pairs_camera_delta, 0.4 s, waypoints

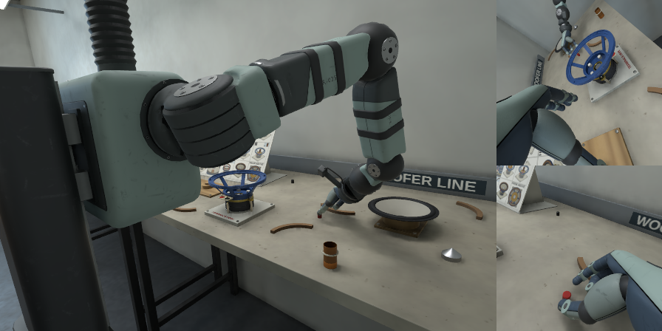R 211 123 805, -50 71 49, 47 -24 85, 15, tips 13 20 104, 13 59 106, 5 37 63, -8 34 55. L -199 -45 1007, 8 97 24, -92 -2 39, 81, tips 13 18 100, 17 -93 103, 3 -97 101, -11 -97 98. Base. Camera 351, -7 -97 -23

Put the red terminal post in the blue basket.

R: position x=-4 y=+8 z=+5 grip=+1 thumb thumb_x=+0 thumb_y=+0 thumb_z=+0 index index_x=+1 index_y=+0 index_z=+0 middle middle_x=+0 middle_y=+0 middle_z=+0 ring ring_x=+0 ring_y=+0 ring_z=+1 | L: position x=+0 y=+0 z=+0 rotation rx=+0.0 ry=+0.0 rz=-0.1 thumb thumb_x=+0 thumb_y=+0 thumb_z=+0 index index_x=+1 index_y=-3 index_z=-2 middle middle_x=+0 middle_y=+1 middle_z=+0 ring ring_x=+0 ring_y=-1 ring_z=+0 | base forward=+0 left=+0 turn_left=+0.0
